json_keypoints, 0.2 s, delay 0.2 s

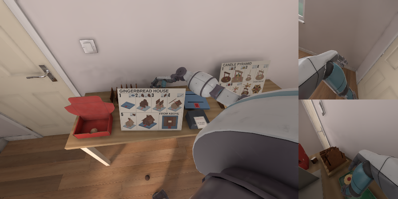R 639 -467 864, -8 68 -73, 99 13 2, 38, tips 21 18 153, 21 98 155, 8 54 93. L 536 462 1076, 81 -12 -57, -14 -99 0, 119, tips 21 14 152, 30 -130 154, 6 -130 154. Base. Camera 136 -46 1507, 53 -38 -76, -58 -81 0
{"right": {"points": [648.3, -548.6, 952.0, 610.6, -471.2, 863.5, 668.1, -463.7, 864.5], "thumb": [21.3, 17.8, 153.3], "index": [21.4, 98.1, 154.7], "middle": [8.5, 54.2, 93.2]}, "left": {"points": [438.6, 475.6, 1144.9, 526.2, 392.8, 1076.3, 546.0, 530.3, 1076.3], "thumb": [21.4, 13.5, 151.9], "index": [29.9, -129.6, 153.6], "middle": [5.8, -130.2, 154.5]}, "base": [0.0, 0.0, 0.000]}

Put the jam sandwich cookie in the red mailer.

{"right": {"points": [651.9, -556.3, 930.2, 615.4, -475.7, 844.1, 673.0, -470.6, 843.9], "thumb": [21.4, 17.3, 153.3], "index": [21.4, 98.5, 154.7], "middle": [8.5, 53.9, 93.1]}, "left": {"points": [438.6, 475.8, 1144.7, 526.3, 393.1, 1076.2, 546.0, 530.7, 1076.1], "thumb": [21.3, 13.5, 151.9], "index": [29.9, -129.5, 153.6], "middle": [5.8, -130.0, 154.5]}}
